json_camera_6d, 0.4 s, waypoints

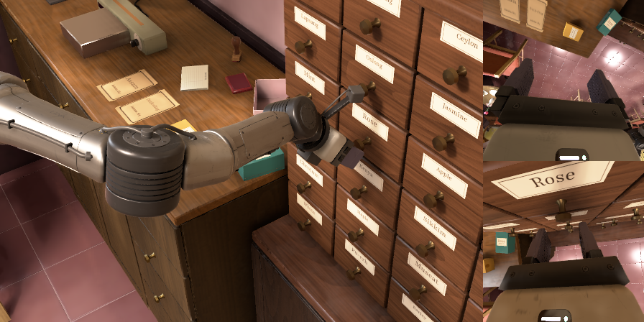R 192 -20 1236, 63 28 72, 53 52 -67, 50. L -180 -491 1481, 6 77 64, 66 45 -60, 94. Base. Camera 1079, -6 -77 -64
{"right": {"position": [0.192, -0.020, 1.236], "rotation": [0.561, -0.809, -0.175, 0.535, 0.516, -0.670], "gripper": 0.050}, "left": {"position": [-0.180, -0.491, 1.481], "rotation": [0.745, -0.463, 0.479, 0.664, 0.447, -0.600], "gripper": 0.094}, "base": [0.000, 0.000, 0.000]}

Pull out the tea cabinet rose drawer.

{"right": {"position": [0.218, -0.024, 1.250], "rotation": [0.557, -0.810, -0.187, 0.527, 0.518, -0.674], "gripper": 0.050}, "left": {"position": [-0.180, -0.491, 1.481], "rotation": [0.745, -0.463, 0.479, 0.664, 0.447, -0.600], "gripper": 0.094}, "base": [0.000, 0.000, 0.000]}
